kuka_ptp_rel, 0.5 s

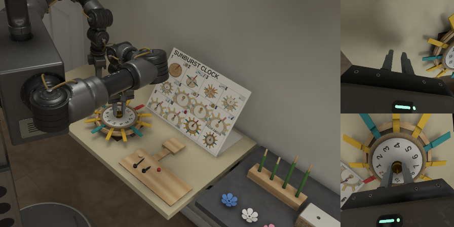R joints 90 -14 -108 91 -72 0 104, 401 83 71, 0 0 -100, -100 -2 0, 25. L joints 99 50 -118 129 -70 -8 -20, 391 321 98, 0 0 -100, -11 -99 0, 22. Torso joints 754. Base. Camera -76 -1122 1138, 40 66 -63, 89 -44 10

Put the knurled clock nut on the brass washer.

R: PTP_REL {A1 -1.85, A2 0.52, A3 2.55, A4 -0.61, A5 -3.00, A6 -1.67, A7 55.05}
R: GRIP(17.0)
L: PTP_REL {A1 0.11, A2 0.02, A3 0.03, A4 0.07, A5 -0.06, A6 0.10, A7 0.06}
